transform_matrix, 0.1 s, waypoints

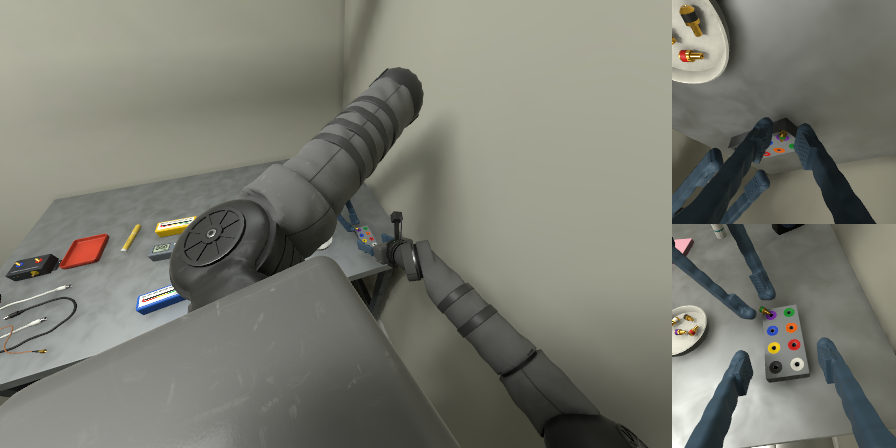R 391 410 48, 15 75 -64, 98 -19 0, 72. L 379 519 35, 29 -44 -85, 83 56 0, 25. Camera 59 70 626, 33 59 -73, 87 -49 0
right matrix: 0.125 0.981 0.146 0.391 0.633 -0.192 0.750 0.410 0.764 -0.002 -0.645 0.048; gripper: 0.072
left matrix: -0.474 0.831 0.293 0.379 0.703 0.557 -0.442 0.519 -0.531 -0.003 -0.848 0.035; gripper: 0.025

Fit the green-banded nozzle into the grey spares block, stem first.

right matrix: 0.118 0.982 0.146 0.390 0.635 -0.187 0.750 0.410 0.764 0.004 -0.645 0.049
left matrix: -0.472 0.833 0.289 0.379 0.707 0.553 -0.441 0.519 -0.527 -0.003 -0.850 0.033
